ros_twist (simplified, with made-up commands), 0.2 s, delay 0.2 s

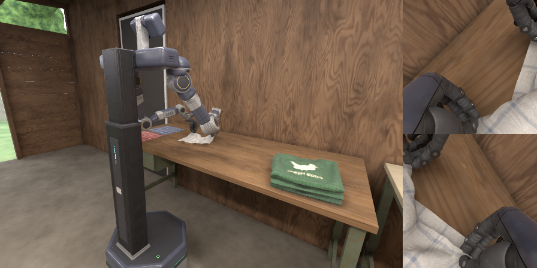R 594 -78 834, 2 2 -100, 79 62 2, 0, tips 16 41 123, 21 55 125, 4 56 124, -13 51 121, -28 53 109. L 563 92 840, 5 -1 -100, -99 14 -5, 0, tips 16 -48 121, 21 -57 124, 4 -56 125, -13 -53 122, -27 -55 109. Base. Camera -634 -905 1243, 77 58 -26, 61 -79 2

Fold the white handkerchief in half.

right_twist: {linear: {x: 0.008, y: -0.011, z: 0.028}, angular: {x: 0.02, y: 0.01, z: -0.08}}
right_gripper: {position: 0.000}
right_thumb: {thumb_x: 0.000, thumb_y: 0.000, thumb_z: 0.000}
right_index: {index_x: 0.000, index_y: 0.000, index_z: 0.000}
right_middle: {middle_x: 0.000, middle_y: 0.000, middle_z: 0.000}
right_ring: {ring_x: 0.000, ring_y: 0.000, ring_z: 0.000}
right_little: {little_x: 0.000, little_y: 0.000, little_z: 0.000}
left_twist: {linear: {x: 0.008, y: 0.002, z: 0.010}, angular: {x: 0.00, y: 0.00, z: 0.00}}
left_gripper: {position: 0.000}
left_thumb: {thumb_x: 0.000, thumb_y: 0.000, thumb_z: 0.000}
left_index: {index_x: 0.000, index_y: 0.000, index_z: 0.000}
left_middle: {middle_x: 0.000, middle_y: 0.000, middle_z: 0.000}
left_ring: {ring_x: 0.000, ring_y: 0.000, ring_z: 0.000}
left_little: {little_x: 0.000, little_y: 0.000, little_z: 0.000}
cmd_vel: {linear: {x: 0.000, y: 0.000}, angular: {z: 0.00}}
